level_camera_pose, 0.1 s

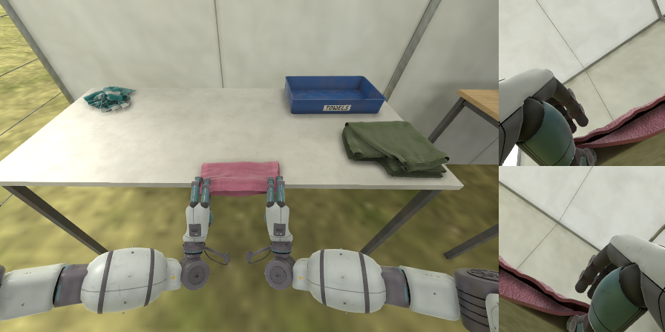R 78 531 417, 2 0 100, -1 -100 0, 36, tips 22 30 153, 30 86 155, 5 87 154. L -144 533 415, 1 1 100, 0 100 -1, 34, tips 22 -31 153, 30 -86 154, 6 -86 154. Base. Head 0 46. Camera 544, 0 72 70, 100 0 0
R520633354502500600499400500036t500500500i500500500m500500500 L464633354501501600500600499034t500500500i500500500m500500500 B500500500 E500500

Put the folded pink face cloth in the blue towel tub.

R520633354502500600499400500032t499502501i500499500m500499500 L464633354501501600499600499031t500494499i500504499m500501499
